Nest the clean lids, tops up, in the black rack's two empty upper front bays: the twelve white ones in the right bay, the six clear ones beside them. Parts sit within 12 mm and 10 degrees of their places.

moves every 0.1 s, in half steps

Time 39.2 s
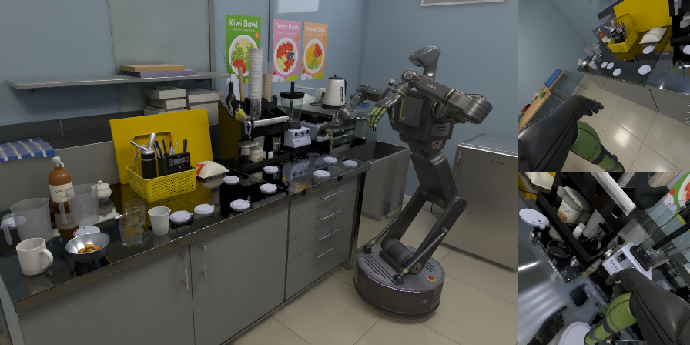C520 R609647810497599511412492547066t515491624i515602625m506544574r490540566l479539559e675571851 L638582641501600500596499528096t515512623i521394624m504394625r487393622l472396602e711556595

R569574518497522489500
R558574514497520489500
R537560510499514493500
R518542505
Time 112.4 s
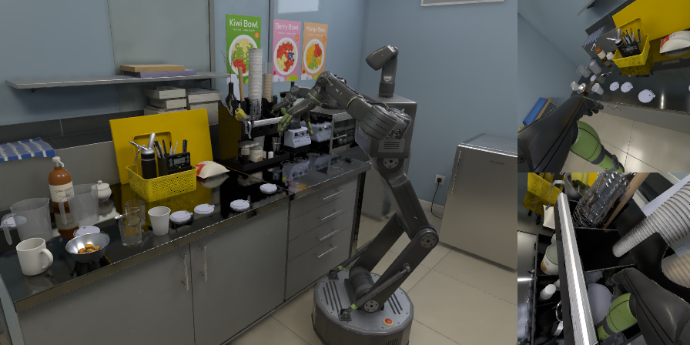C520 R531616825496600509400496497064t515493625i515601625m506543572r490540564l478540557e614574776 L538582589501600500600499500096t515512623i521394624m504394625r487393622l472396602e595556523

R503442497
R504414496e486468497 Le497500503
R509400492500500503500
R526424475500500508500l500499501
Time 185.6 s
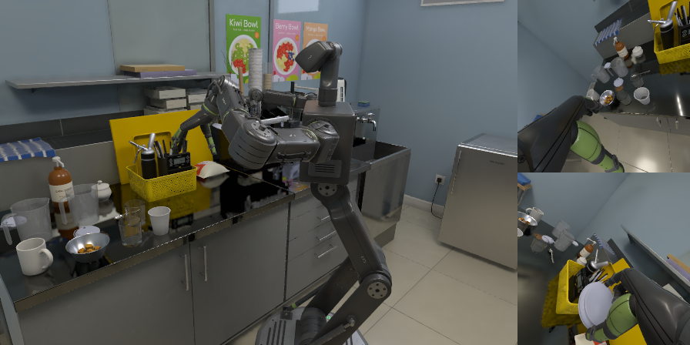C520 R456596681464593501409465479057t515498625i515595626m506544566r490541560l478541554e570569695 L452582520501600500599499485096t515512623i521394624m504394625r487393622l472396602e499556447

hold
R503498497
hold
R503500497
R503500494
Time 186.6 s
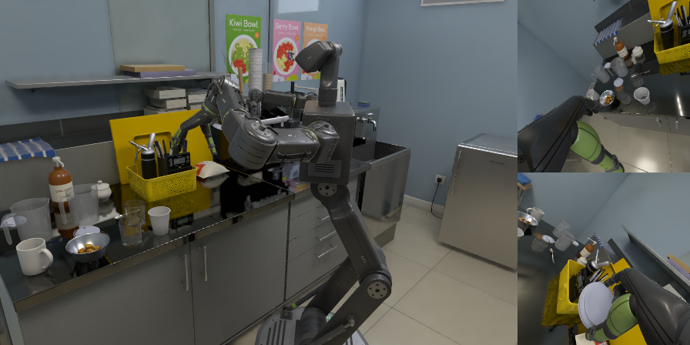C520 R456597681465594501408466479057t515498625i515595626m506544566r490541560l478541554e570569696 L452582520501600500599499485096t515512623i521394624m504394625r487393622l472396602e499556447

B493487497
B489479495
B486472494
B483465493
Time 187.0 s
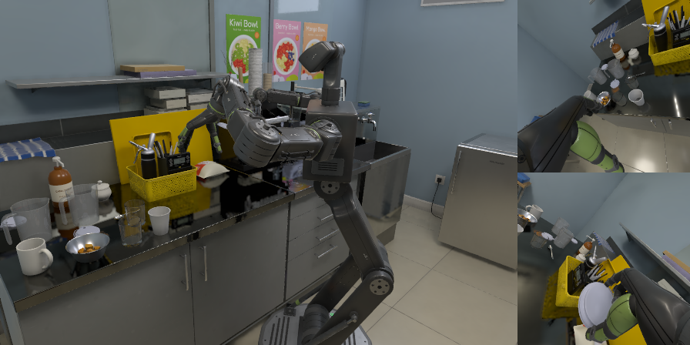C520 R463596689465594502408466480057t515498625i515595626m506544566r490541560l478541554e578569703 L457582529501600500599499484096t515512623i521394624m504394625r487393622l472396602e503555455

R503500506500500500500 B480459492
B477454491
B474450490
B472446489
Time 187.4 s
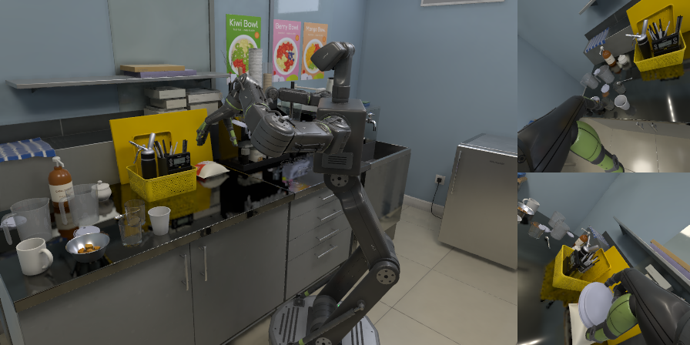C520 R479597710465594503408466483057t515498625i515595626m506544566r490541560l478541554e594569720 L469582550501600500598499481096t515512623i521394624m504394625r487393622l472396602e513556475

B471442489
B470440488
B469439488
B469438487
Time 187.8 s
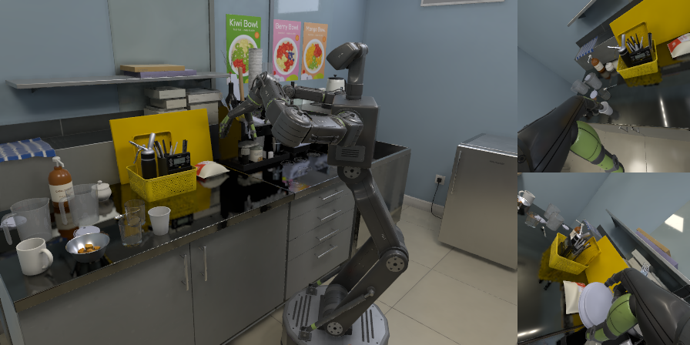C520 R502597737465594504407466486057t515498625i515595626m506544566r490541560l478541554e617569743 L486582577501600500598499478096t515512623i521394624m504394625r487393622l472396602e527556500

R503498497 B469438488
B469439488
B470441488
B471443488
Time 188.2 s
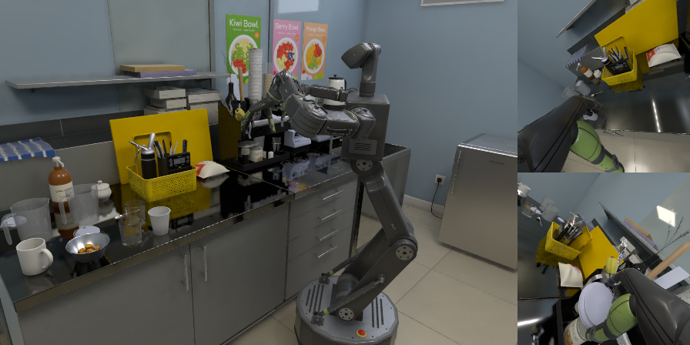C520 R526597763465594505407466489057t515498625i515595626m506544566r490541560l478541554e641569765 L504582604501600500597499474096t515512623i521394624m504394625r487393622l472396602e543556526

B473447489
B475451490
B478456492
B481462493
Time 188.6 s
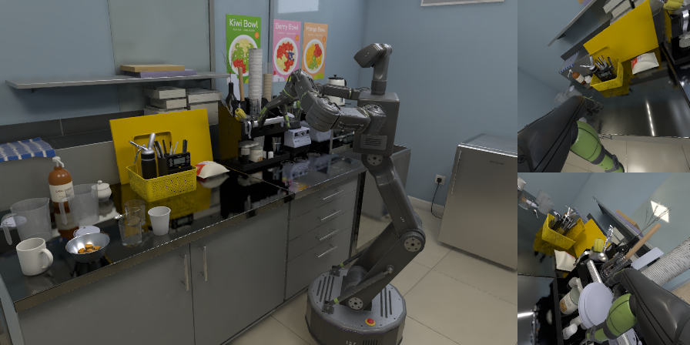C520 R547597784465594506406466492057t515498625i515595626m506544566r490541560l478541554e661569782 L520582626500600500596499471096t515512623i521394624m504394625r487393622l472396602e556556546

B484468494
B487474494
B490481496
B494488498
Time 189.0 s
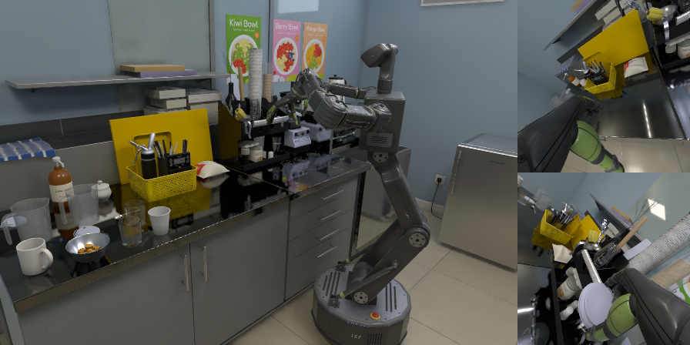C520 R559597795465594507406466494057t515498625i515595626m506544566r490541560l478541554e672569791 L529582637500600500595500470096t515512623i521394624m504394625r487393622l472396602e564556557

hold
hold
hold
R490492507500500497500 B500500500
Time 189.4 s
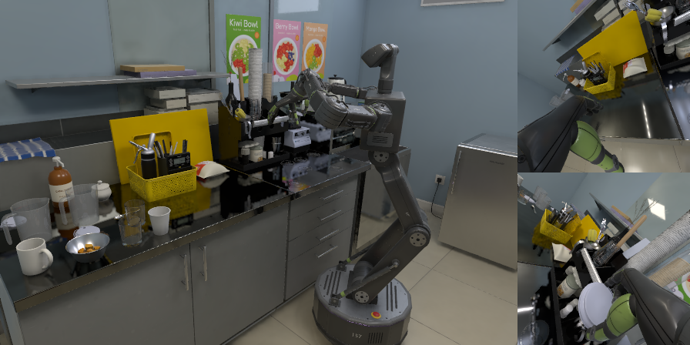C520 R559596795466594507406466494057t515498625i515595626m506544566r490541560l478541554e673569792 L529582638501600500595499470096t515512623i521394624m504394625r487393622l472396602e564556558

R479490525500502494500
R461490546500502489500
R440492562503502483500
R426492567503504480500
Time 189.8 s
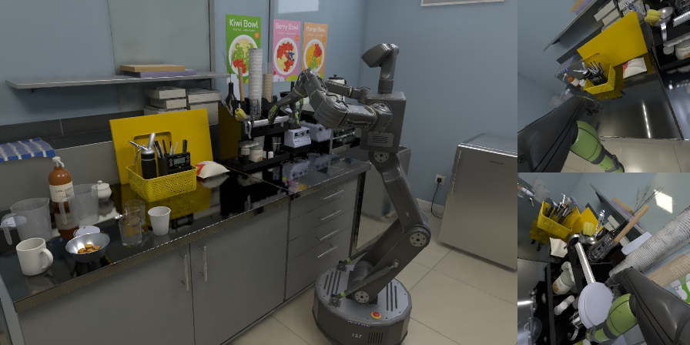C520 R551595805474596508404474495057t515498625i515595626m506544566r490541560l478541554e660571794 L530582638500600500595500470096t515512623i521394624m504394625r487393622l472396602e564556558

R423490567503504480500
R429488562503504480500
R438488556505504482500
R452490545503502486500
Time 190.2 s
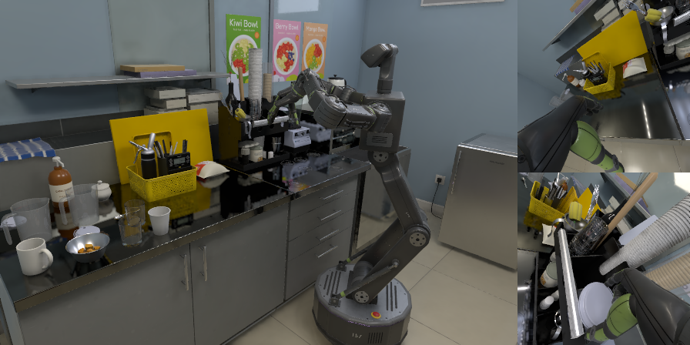C520 R535594819488599510401489497057t515498625i515595626m506544566r490541560l478541554e632569790 L529582638501600500595499470096t515512623i521394624m504394625r487393622l472396602e564556558

R468494533503502492500
R484496518503502494500
R497496506
hold
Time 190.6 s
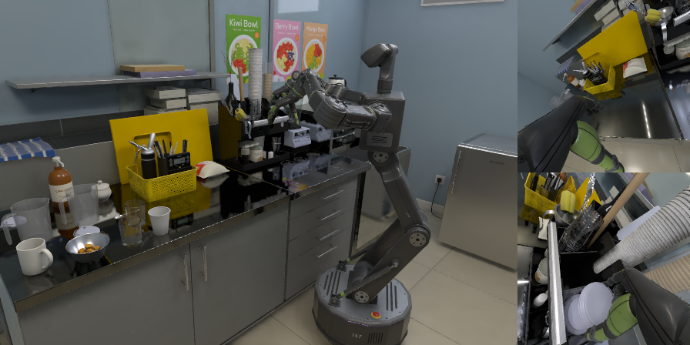C520 R531593824494599510400494497057t515498625i515595626m506544566r490541560l478541554e621566786 L529582638501600500595499470096t515512623i521394624m504394625r487393622l472396602e564556558

hold
R501498499501500501500
hold
R501500499
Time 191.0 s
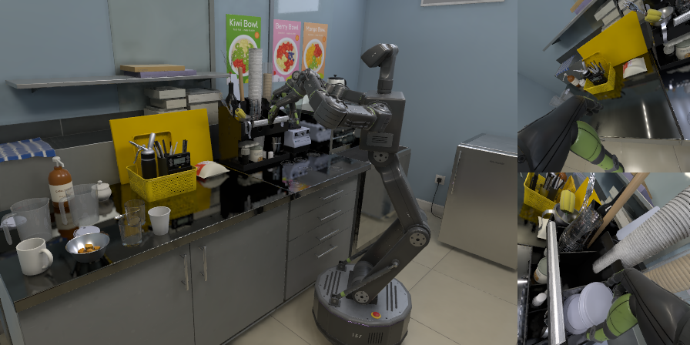C520 R531593824493599511400493497057t515498625i515595626m506544566r490541560l478541554e621566786 L529582638501600500595499470096t515512623i521394624m504394625r487393622l472396602e564556558

R503504500
R504510502
R504518499t501505500i500493500r500501499
R503526497
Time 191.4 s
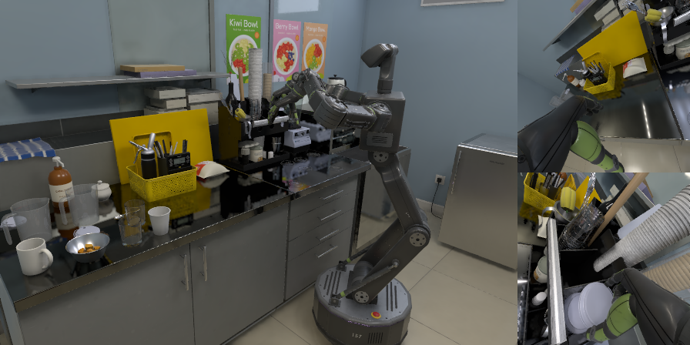C520 R531596825493599511400493497057t515498624i515595626m506544566r490541559l478541554e622567786 L529582638501600500595499470096t515512623i521394624m504394625r487393622l472396602e564556558

R501534499e506512503
R501540499
R500550500499500499500t500506501i500495501
R499552499497500497500
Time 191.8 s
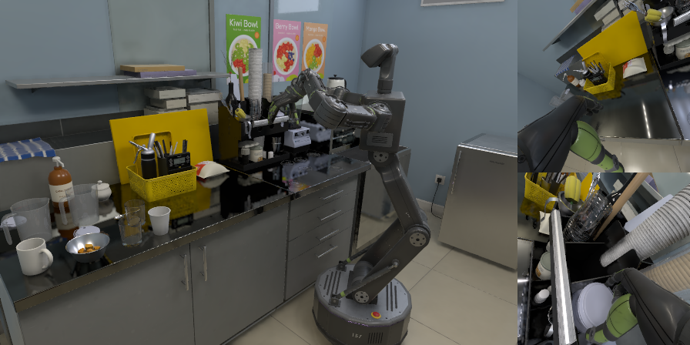C520 R531606825493599511400494497057t516497624i515594626m506544566r490542559l478541554e623571787 L529582638501600500595499470096t515512623i521394624m504394625r487393622l472396602e564556558

R500540497
R501524499
R504510499
hold
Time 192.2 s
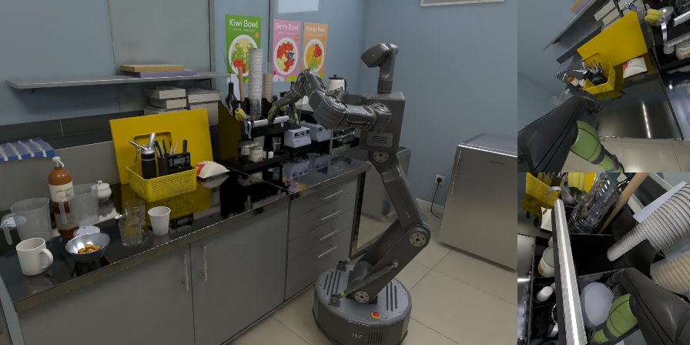C520 R530612825494599510400495497057t516497624i515595626m506544566r490542559l478541554e622574786 L529582638501600500595499470096t515512623i521394624m504394625r487393622l472396602e564556558

hold
hold
hold
hold
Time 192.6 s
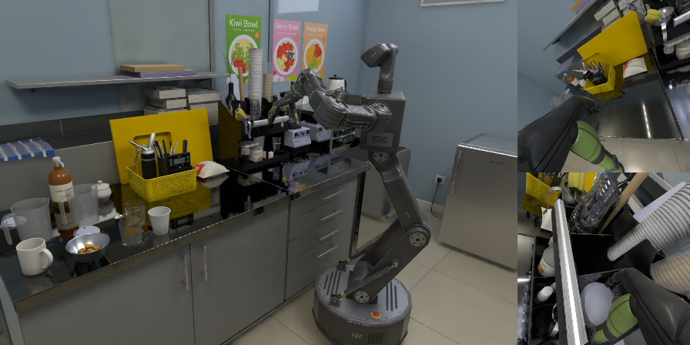C520 R531612825494599510400495498057t516497624i515595626m506544566r490542559l478541554e623574786 L529582638501600500595499470096t515512623i521394624m504394625r487393622l472396602e564556558

R500498497
R500500497
hold
hold
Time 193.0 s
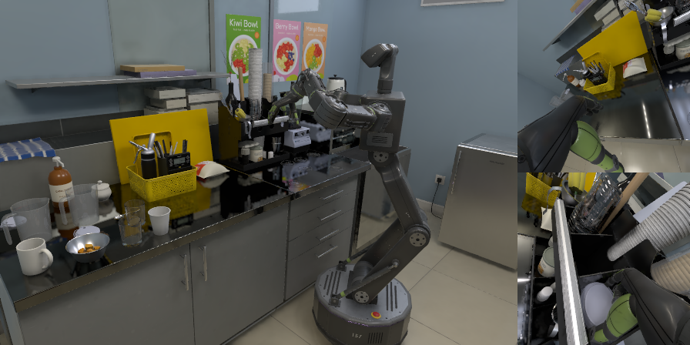C520 R530613825494599510400495498057t516497624i515595626m506544566r490542559l478541554e622574786 L529582638501600500595499470096t515512623i521394624m504394625r487393622l472396602e564556558

Rt499505501
Rt499502500i500498500
Rt500499500i500501500
R504498499t501498500i500503500
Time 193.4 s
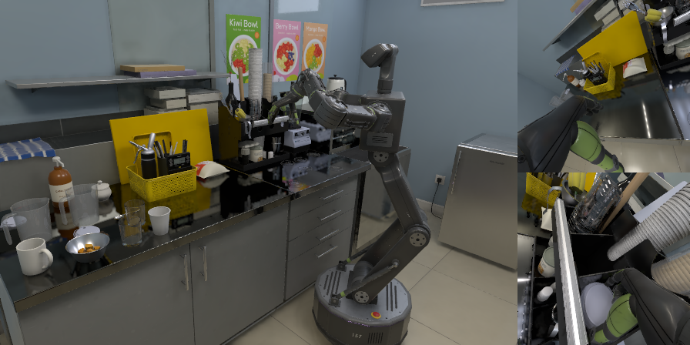C520 R530613825495599510400495497059t515496624i515596625m506544566r490542559l478541554e622574786 L529582638501600500595499470096t515512623i521394624m504394625r487393622l472396602e564556558

Rt501496500i500505500
Rt500495500i500505500m500500503r500500502l500500502
Rm500500505l500499504
Rt499499500m500500506
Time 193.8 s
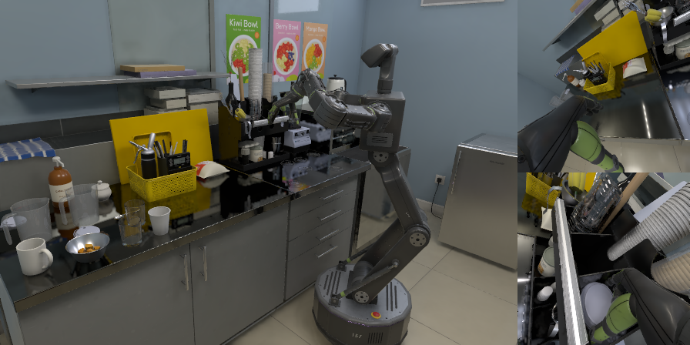C520 R530613825494599510400495498065t516492624i515600626m506543570r490542561l478540557e623574786 L529582638501600500595499470096t515512623i521394624m504394625r487393622l472396602e564556558

Rt499500500m500500505r500500502l501499503
R501496499l500500502
R501494499t499500500r500500502
Rr499500502l500500501
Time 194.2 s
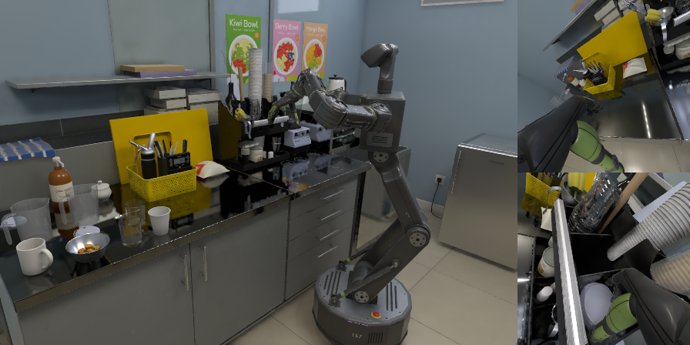C520 R530612825494599510400495498064t516492624i515599626m506543574r490542563l478539559e622574786 L529582638501600500595499470096t515512623i521394624m504394625r487393622l472396602e564556558

R503492497
R503474497r500500502
R503452497r500499501
R509430492499500501500r500499501
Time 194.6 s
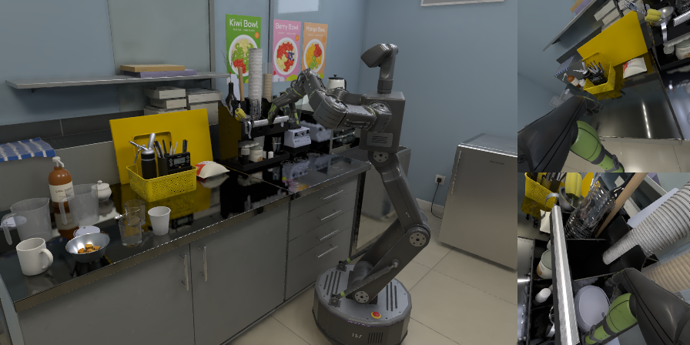C520 R530606825494599510400494498064t515492624i515599626m506543574r490541565l478539559e622572786 L529582638501600500595499470096t515512623i521394624m504394625r487393622l472396602e564556558

R517416484r500499501
R532432470498498507500
R547468456500498514500e588508532
R557494449500498517500
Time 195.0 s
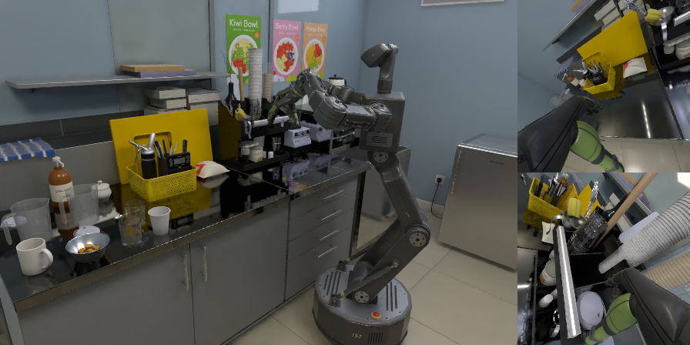C520 R538595818487599510401487497065t515492624i515599626m506543574r490540566l478539559e633569791 L529582638501600500595499470096t515512623i521394624m504394625r487393622l472396602e564556558

R564504440498496518500
R571508430497496520500
R576508426497496520500
R573508426497496520500
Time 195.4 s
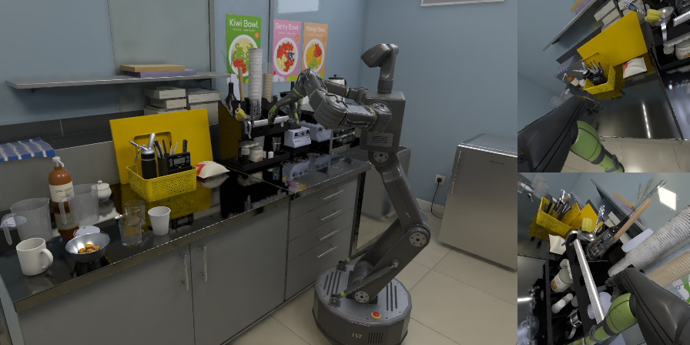C520 R552596804473596508404473495065t515492624i515600626m506543574r490540566l478539559e659572794 L530582638501600500595499470096t515512623i521394624m504394625r487393622l472396602e564556558

R558506439497498517500
R538504459497498511500
R519504479
R506502492
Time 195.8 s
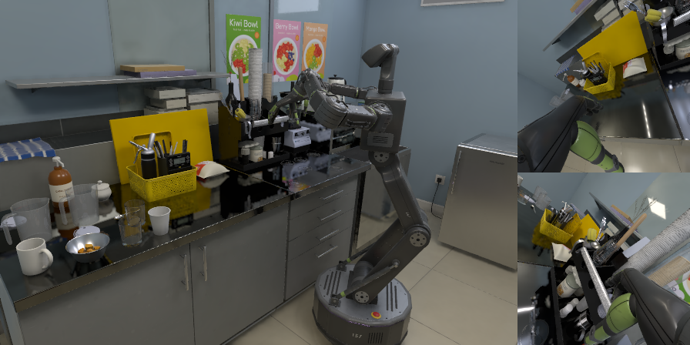C520 R559597797466594506406466494065t515492624i515600626m506543574r490540566l478539559e673570792 L530582638501600500595499470096t515512623i521394624m504394625r487393622l472396602e564556558

R502500496500500500500
hold
R504496499
hold
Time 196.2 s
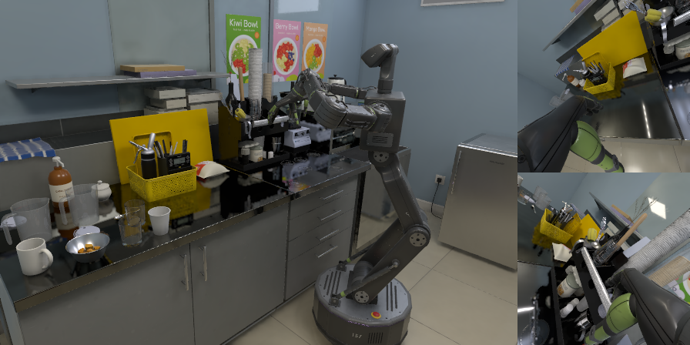C520 R559597797466594506406466494065t515492624i515600626m506543574r490540566l478539559e673570792 L529582638501600500595499470096t515512623i521394624m504394625r487393622l472396602e564556558

B501501500
B502505500
B505509501
B507514502
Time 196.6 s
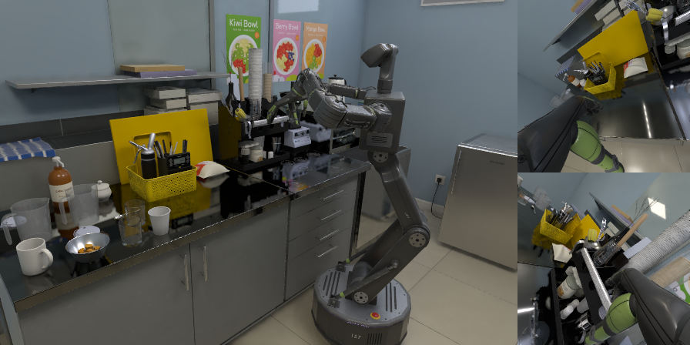C520 R557597795466594506406466494065t515492624i515600626m506543574r490540566l478539559e671570791 L528582636500600500595500470096t515512623i521394624m504394625r487393622l472396602e563556557

B510518502
B512523502
B514527503
B516530503
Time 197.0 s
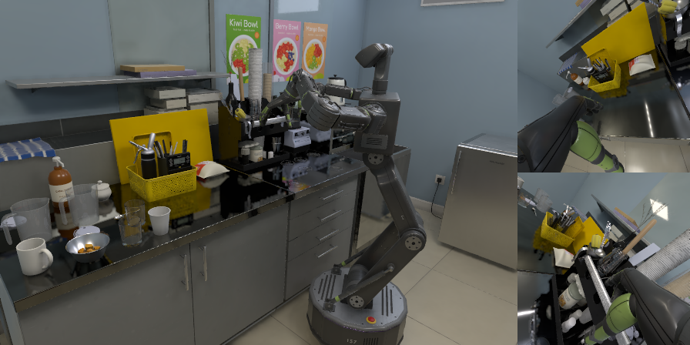C520 R547597785466594506406466493065t515492624i515600626m506543574r490540566l478539559e663570784 L519582627501600500596499471096t515512623i521394624m504394625r487393622l472396602e556556548

B518533503
B520538504
B522542505
B523545505
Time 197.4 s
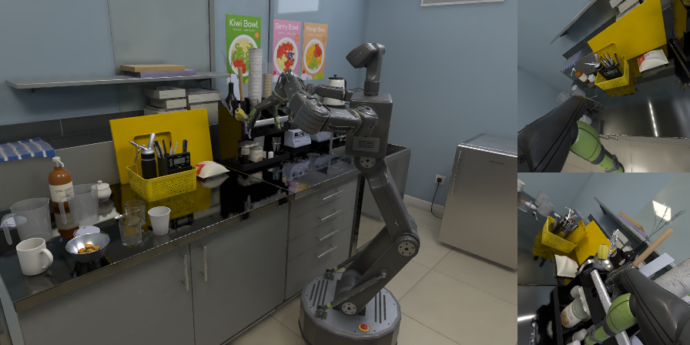C520 R532597771466594506406466492065t515492624i515600626m506543574r490540566l478539559e648570771 L506582612500600500596500472096t515512623i521394624m504394625r487393622l472396602e544556535

B525547505
B527550505
B528553505
B529556505
